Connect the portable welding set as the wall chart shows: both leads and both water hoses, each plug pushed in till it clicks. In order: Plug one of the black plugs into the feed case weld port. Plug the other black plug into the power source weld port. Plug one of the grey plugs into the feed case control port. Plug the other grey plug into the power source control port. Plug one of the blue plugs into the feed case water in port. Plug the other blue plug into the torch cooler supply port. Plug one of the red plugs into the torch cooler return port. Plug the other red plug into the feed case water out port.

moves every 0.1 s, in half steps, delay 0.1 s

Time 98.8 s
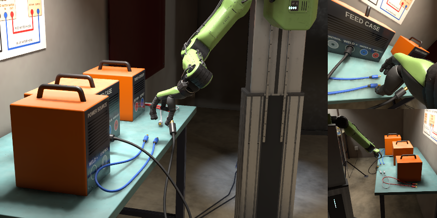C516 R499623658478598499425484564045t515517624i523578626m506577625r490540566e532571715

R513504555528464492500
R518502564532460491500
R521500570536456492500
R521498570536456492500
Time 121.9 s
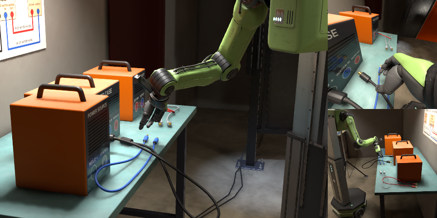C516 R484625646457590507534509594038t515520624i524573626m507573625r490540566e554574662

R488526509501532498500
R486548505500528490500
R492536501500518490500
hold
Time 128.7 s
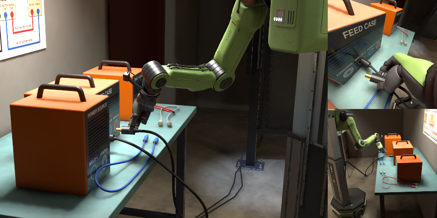C516 R475621621465592482506521598020t513528624i524562625m506563625r490543556e548580649

R504498495 B478499561
B477499561
R500500497499500499500 B479499555
B484499542
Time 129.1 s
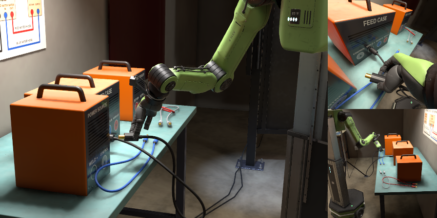C516 R478621603469592477489521597020t513528624i524561625m506564625r490543556e546580644

Rt510538482m499481490 B492500523
R502502499
hold
hold
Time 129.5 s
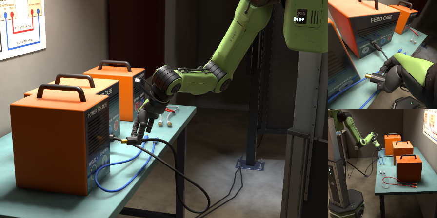C516 R480621597470592475483521596020t513528624i524561625m504564625r490543556e545580641

hold
hold
hold
hold
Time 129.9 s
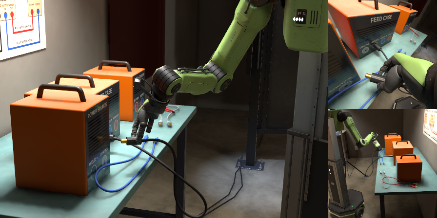C516 R480621597470592475483521596020t513528624i524561625m504564625r490543556e545580641

R500500500
R500500500500500500500
Rt511538483i496479491
hold
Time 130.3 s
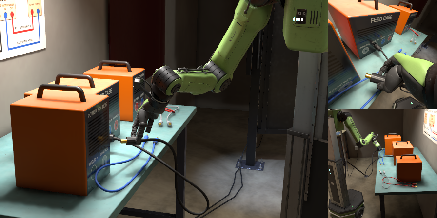C516 R480621597470592475483521596020t513528624i523562625m504563625r490543556e545580642

hold
hold
hold
hold
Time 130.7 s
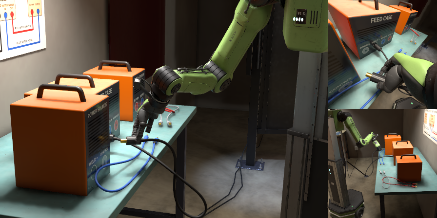C516 R480621597470592475483521596020t514527624i521562625m504563625r490543556e545580642

R498504481495508497500
R492508465489514496500
R487512449485520497500
R485516440483524495500
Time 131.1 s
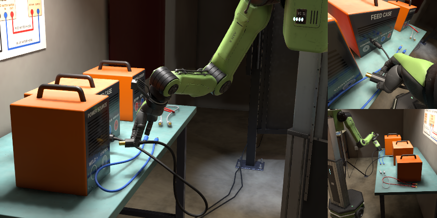C516 R478623593469591473489525596020t514527624i521562625m504563625r490543556e544581638

R486516434482526494500
R486516432482526497500t508538483
R486514432482526497500
R486516432482526497500
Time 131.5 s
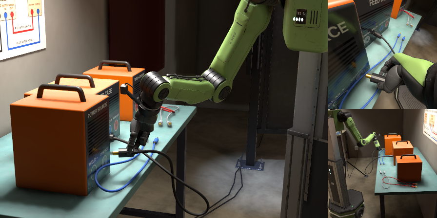C516 R475626580466588467507537593020t513528624i521562625m504563625r490543556e542584624

R488516430482526497500
R487518433483526498500
R487518436483528498500
R489518442486528498500
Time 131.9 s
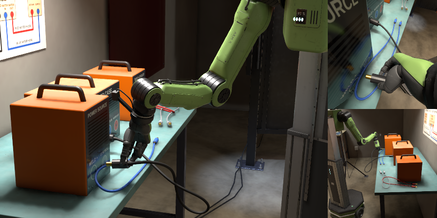C516 R471630564460584464526548584020t512528624i521562625m504564625r490543556e539584607

R492516455489522499500
R496512467490516500500
R499506480494510499500
hold
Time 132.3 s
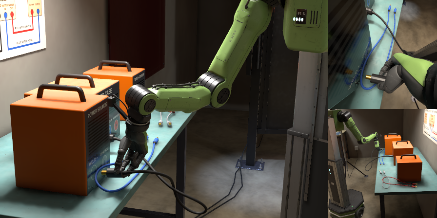C516 R469632558456582464535553577020t511528624i521562625m504564625r490543556e538583601

hold
Rt512538483
hold
hold
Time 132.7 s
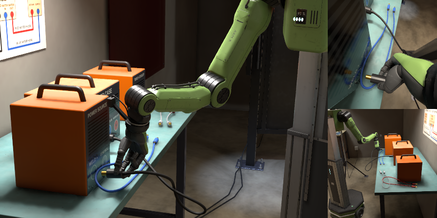C516 R469632558456582464536553577020t512528624i521562625m504563625r490543556e537583600

hold
hold
R493494498
R486486498500502500500
R480484498
